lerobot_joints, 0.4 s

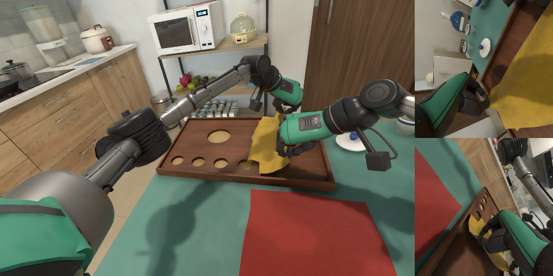R joints 98 7 -85 65 116 -53 -77, 572 174 71, 26 29 -92, -45 88 15, 0, tips 17 41 123, 18 55 125, 6 45 63, -10 43 56, -22 42 51. L joints 91 38 -65 61 80 -57 -65, 759 252 75, 45 29 -84, -34 93 13, 0, tips 16 -38 123, 17 -52 124, 7 -45 63, -10 -43 56, -22 -42 51. Torso joints 135. Base. Head 39 24. Camera 194 58 423, 57 58 -59, 61 -77 -17
{"right_j1.pos": 98.0, "right_j2.pos": 7.5, "right_j3.pos": -84.6, "right_j4.pos": 65.3, "right_j5.pos": 116.4, "right_j6.pos": -52.8, "right_j7.pos": -77.3, "right_grip.pos": 0, "right_thumb_x.pos": 16.8, "right_thumb_y.pos": 41.0, "right_thumb_z.pos": 123.1, "right_index_x.pos": 18.1, "right_index_y.pos": 54.5, "right_index_z.pos": 124.8, "right_middle_x.pos": 6.4, "right_middle_y.pos": 44.9, "right_middle_z.pos": 62.6, "right_ring_x.pos": -10.3, "right_ring_y.pos": 43.2, "right_ring_z.pos": 56.0, "right_little_x.pos": -21.9, "right_little_y.pos": 41.5, "right_little_z.pos": 51.1, "left_j1.pos": 91.1, "left_j2.pos": 37.8, "left_j3.pos": -65.2, "left_j4.pos": 61.0, "left_j5.pos": 80.4, "left_j6.pos": -57.4, "left_j7.pos": -64.8, "left_grip.pos": 0, "left_thumb_x.pos": 15.6, "left_thumb_y.pos": -38.3, "left_thumb_z.pos": 123.1, "left_index_x.pos": 16.7, "left_index_y.pos": -52.5, "left_index_z.pos": 123.9, "left_middle_x.pos": 6.8, "left_middle_y.pos": -45.2, "left_middle_z.pos": 62.6, "left_ring_x.pos": -10.0, "left_ring_y.pos": -43.4, "left_ring_z.pos": 55.8, "left_little_x.pos": -21.8, "left_little_y.pos": -42.0, "left_little_z.pos": 50.7, "t1.pos": 135.0, "forward.pos": 0.0, "left.pos": 0.0, "turn_left.pos": 0.0, "pan.pos": 39.3, "tilt.pos": 24.2}

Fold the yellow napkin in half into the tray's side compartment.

{"right_j1.pos": 91.2, "right_j2.pos": 12.5, "right_j3.pos": -80.4, "right_j4.pos": 63.4, "right_j5.pos": 119.5, "right_j6.pos": -55.0, "right_j7.pos": -87.4, "right_grip.pos": 0, "right_thumb_x.pos": 16.8, "right_thumb_y.pos": 55.6, "right_thumb_z.pos": 117.2, "right_index_x.pos": 19.5, "right_index_y.pos": 38.5, "right_index_z.pos": 117.7, "right_middle_x.pos": 6.4, "right_middle_y.pos": 45.0, "right_middle_z.pos": 62.7, "right_ring_x.pos": -10.8, "right_ring_y.pos": 43.7, "right_ring_z.pos": 55.3, "right_little_x.pos": -21.5, "right_little_y.pos": 41.5, "right_little_z.pos": 51.1, "left_j1.pos": 92.5, "left_j2.pos": 28.1, "left_j3.pos": -70.1, "left_j4.pos": 51.7, "left_j5.pos": 76.5, "left_j6.pos": -55.7, "left_j7.pos": -63.4, "left_grip.pos": 0, "left_thumb_x.pos": 17.0, "left_thumb_y.pos": -52.2, "left_thumb_z.pos": 117.6, "left_index_x.pos": 18.8, "left_index_y.pos": -39.4, "left_index_z.pos": 118.1, "left_middle_x.pos": 6.8, "left_middle_y.pos": -45.2, "left_middle_z.pos": 62.5, "left_ring_x.pos": -10.3, "left_ring_y.pos": -43.0, "left_ring_z.pos": 56.1, "left_little_x.pos": -21.1, "left_little_y.pos": -41.2, "left_little_z.pos": 51.3, "t1.pos": 136.2, "forward.pos": 0.0, "left.pos": -0.2, "turn_left.pos": 0.0, "pan.pos": 39.3, "tilt.pos": 24.2}
